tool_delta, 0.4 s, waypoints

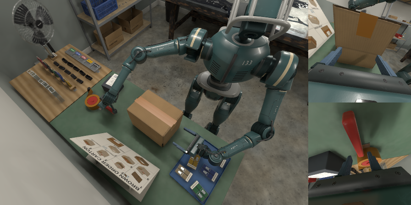R -377 902 554, -46 82 33, -59 0 -81, 46. L 125 852 292, -76 18 62, 63 0 77, 102. Base. Camera 1830, -3 85 52, 100 3 0

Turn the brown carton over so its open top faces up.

R522485475499536501503 L500499500 B500500500
